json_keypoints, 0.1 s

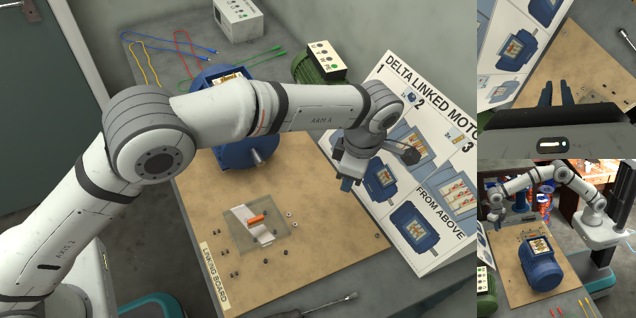R 729 0 126, 0 0 -100, -76 -65 -1, 16. Base. Camera 374 -309 754, 21 59 -78, 92 -39 -5
{"arm": {"points": [728.7, -0.1, 245.9, 743.0, 12.0, 126.0, 715.4, -11.4, 125.8]}, "base": [0.0, 0.0, 0.000]}

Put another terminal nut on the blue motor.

{"arm": {"points": [747.4, -42.5, 218.5, 761.0, -29.7, 98.6, 734.8, -54.5, 98.4]}, "base": [-0.1, 0.0, 0.000]}
